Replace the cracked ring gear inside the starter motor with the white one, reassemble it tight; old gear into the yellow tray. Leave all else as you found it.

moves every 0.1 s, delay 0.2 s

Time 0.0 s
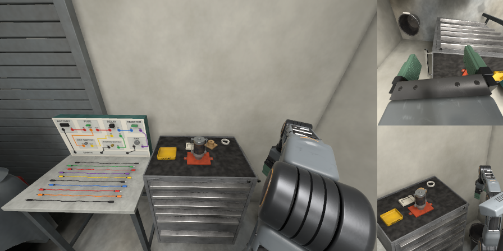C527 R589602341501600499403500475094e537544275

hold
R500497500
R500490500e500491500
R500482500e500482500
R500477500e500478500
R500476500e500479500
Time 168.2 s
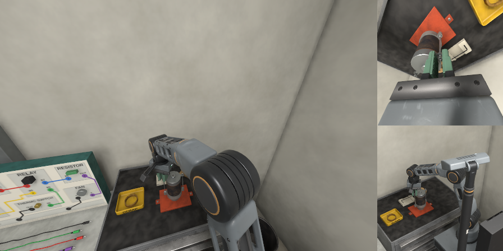C527 R467625354500600500402501522013e513548288

R501500500500444500500
R500500500500444500500
R500500500500444500500
R500500500500444501500
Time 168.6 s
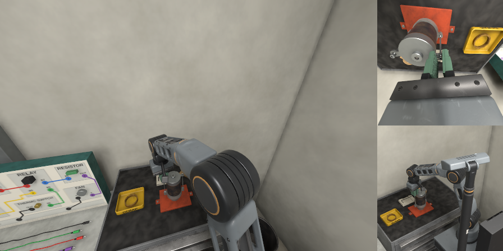C527 R467625354501600500418501443013e513548288

R500500500500444501500
R500499500500444500500
R500500500500444500500
R500500500500444500500
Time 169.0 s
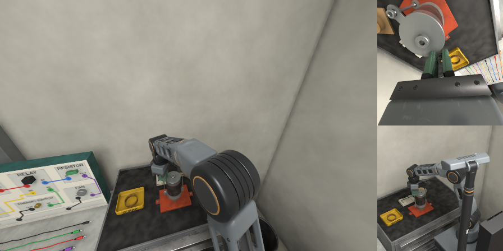C527 R467625354500600500488500401013e513548288

R501500500500444500500
R500500500500444500500
R500500500500444501500
R500500500500444501500
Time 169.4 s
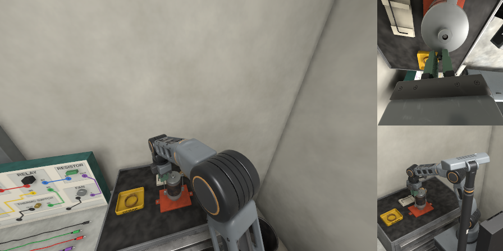C527 R467625354501600500565499424013e513548288

R500500500500443500500
R500500500500443500500
R500500500500448500487
R501500500500466501500
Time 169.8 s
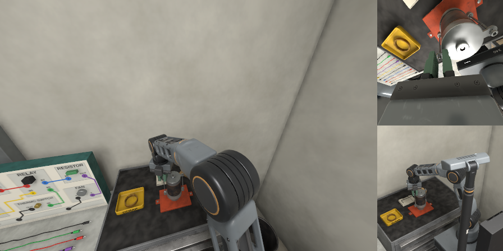C527 R467625354501600500600499497013e513548288

R500500500500485501500
R500500500500498500500
R501500501500506499500
R501500501500525499500
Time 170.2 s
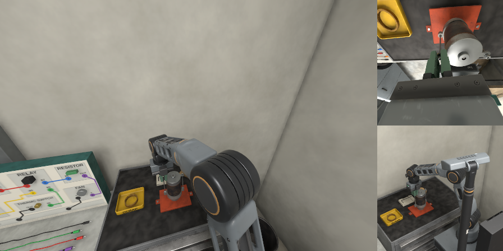C527 R467625354500600500593500538008e513548288

R501500501500545500500
R501500501500555500500
R501500501500556499500
R501500501500557499500
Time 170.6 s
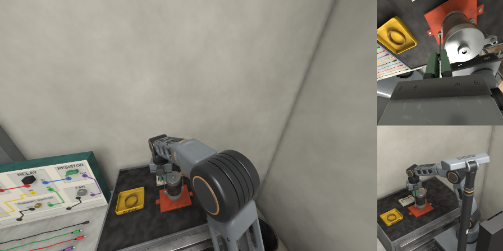C527 R467625354500600499600500494007e513548288

R501500501500557499500
R501500501500557499500
R501500501500557499500
R501500501500557499500
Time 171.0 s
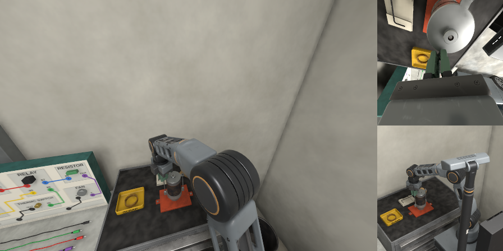C527 R467625354501600499563499422007e513548288

R501500501500556499500
R501500501500556500500
R501500501500557500500
R501500501500557499500
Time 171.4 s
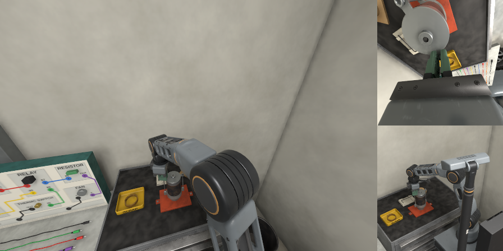C527 R467625354501600499486499401007e513548288

R501500501500556499500
R501500501500557499500
R501500501500557499500
R501500501500557499500
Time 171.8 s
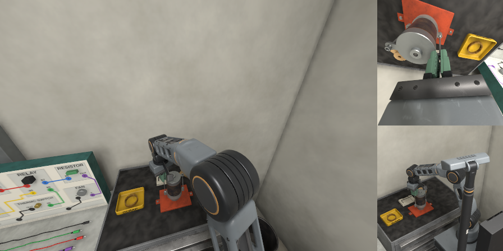C527 R467625354501600499418500443007e513548288

R501500501501557500500
R501500501501557500500
R501500501500557499500
R501500501500557499500
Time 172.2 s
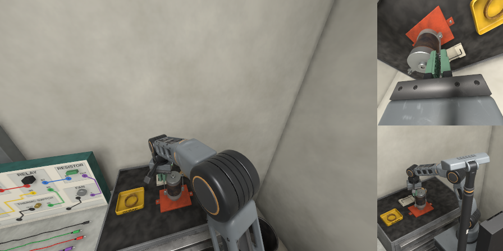C527 R467625354500600500403501523007e513548288

R501500501500557500500
R501500501500557500500
R501500501500557499500
R501500501500557499500
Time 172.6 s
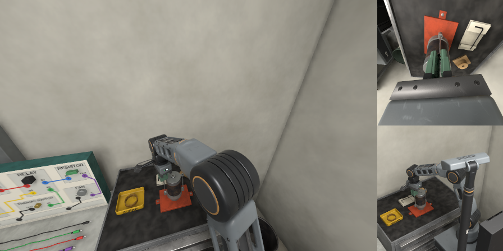C527 R467625354500600499451501587007e513548288

R501500501500556499500
R501500501500557499500
R501500501501553499510
R501500501501536500506
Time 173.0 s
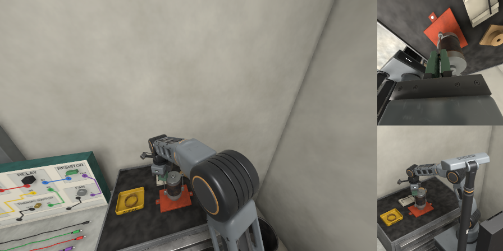C527 R467625354501600499531501595007e513548288

R501500501500516500500
hold
hold
hold
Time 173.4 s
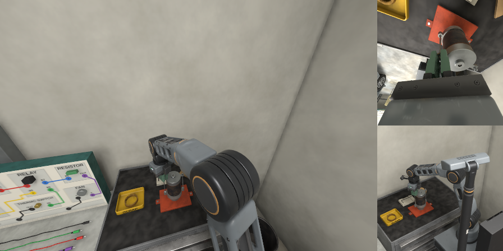C527 R467625354501600499568500573010e513548288

hold
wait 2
R500500500500477500500
R500500500500454500500
R500499500500445501500
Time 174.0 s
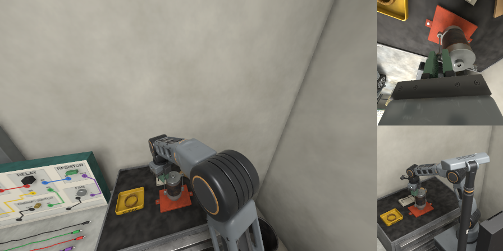C527 R467625354501600499568500573013e512548288

R500499500500444501500
R500500500500445500500
R500500500500445500500
R500500500500444501500
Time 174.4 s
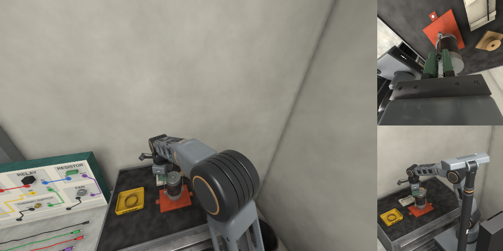C527 R467625354501600500500500600013e513548288

R500500500500444501500
R500500500500444500500
R500500500500443500500
R500500500500444500500
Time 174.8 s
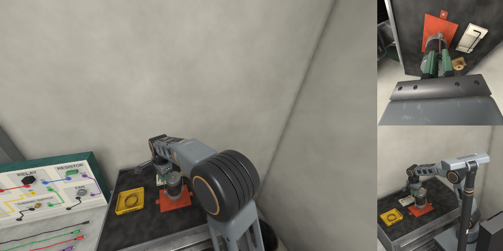C527 R467625354501600500427501568013e513548288

R501500500500445501500
R500500500500443501500
R500500500500444500500
R500500500500444500500
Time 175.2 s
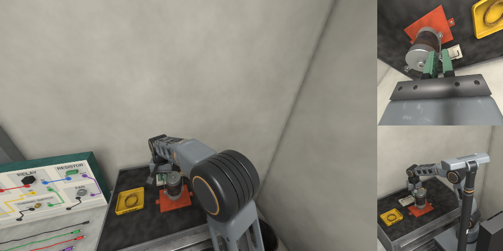C527 R467625354501600500400501491013e513548288

R500500500500444500500
R500500500500444500500
R500500500500444500500
R500500500500444500500
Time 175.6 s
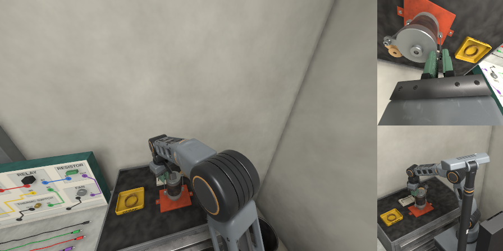C527 R467625354501600500440500420013e513548288

R500500500500444501500
R500500500500443501500
R501500500500444500500
R500500500500444500500
